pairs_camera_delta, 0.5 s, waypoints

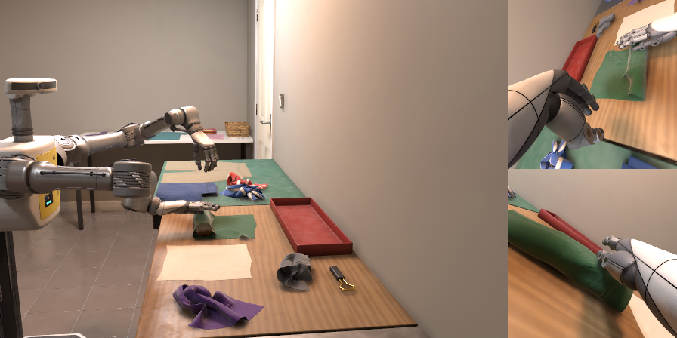R -216 210 1660, 52 82 25, 84 -54 0, 39, tips 31 105 101, 29 155 105, 5 166 110, -19 156 105. L -208 -6 1919, 0 98 21, -73 -15 67, 31, tips 15 -27 134, 25 -74 135, 7 -74 135, -11 -74 131. Base. Camera 571, 1 -98 -21

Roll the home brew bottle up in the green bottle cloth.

R: position x=+0 y=+4 z=+1 grip=+1 thumb thumb_x=+0 thumb_y=-1 thumb_z=+1 index index_x=+0 index_y=+0 index_z=+0 middle middle_x=+0 middle_y=+0 middle_z=+0 | L: position x=+0 y=+0 z=+0 thumb thumb_x=+0 thumb_y=+0 thumb_z=+0 index index_x=+0 index_y=+0 index_z=+0 middle middle_x=+0 middle_y=+0 middle_z=+0 | base forward=+0 left=+0 turn_left=+0.0
